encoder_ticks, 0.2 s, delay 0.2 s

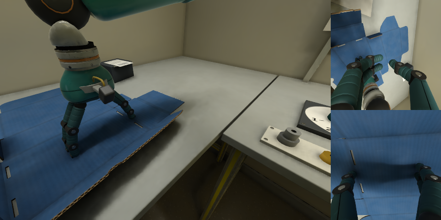R joints 82 50 -80 105 -100 77 159, 425 -123 836, -1 1 -100, -8 100 1, 126, tips 0 -76 145, 12 73 147, -12 74 147. L joints 93 41 -56 111 -113 96 72, 483 15 1061, 46 -11 -88, 86 -21 47, 13, tips 0 16 145, 12 -14 146, -12 -14 146. Torso joints 474. Base. Head -46 35. Camera 168 -63 1044, 57 -59 -57, -72 -70 0
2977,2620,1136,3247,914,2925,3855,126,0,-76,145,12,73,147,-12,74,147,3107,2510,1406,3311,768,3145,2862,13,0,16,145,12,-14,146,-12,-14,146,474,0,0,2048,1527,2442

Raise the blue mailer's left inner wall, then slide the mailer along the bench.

2979,2620,1137,3248,914,2928,3856,111,0,-65,149,12,69,149,-12,69,149,3109,2511,1408,3312,768,3146,2862,14,0,16,146,12,-15,147,-12,-15,147,473,0,0,2048,1560,2442
